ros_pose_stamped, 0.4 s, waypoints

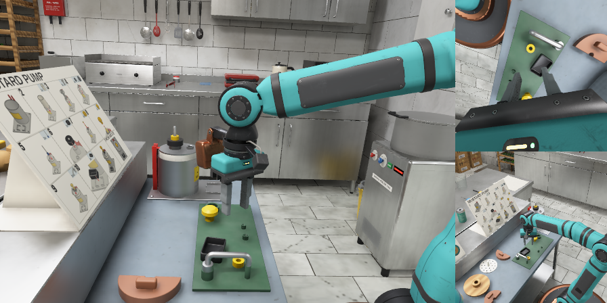R 396 -230 143, 0 -1 -100, 96 28 0, 42. Camera 666 336 469, -38 -87 -31, -92 38 5
pose: {position: {x: 0.3959, y: -0.2304, z: 0.1435}, orientation: {x: 0.598, y: 0.801, z: -0.005, w: 0.002}}
gripper: {position: 0.0419}

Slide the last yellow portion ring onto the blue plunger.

pose: {position: {x: 0.3935, y: -0.2043, z: 0.0569}, orientation: {x: 0.642, y: 0.767, z: -0.001, w: 0.001}}
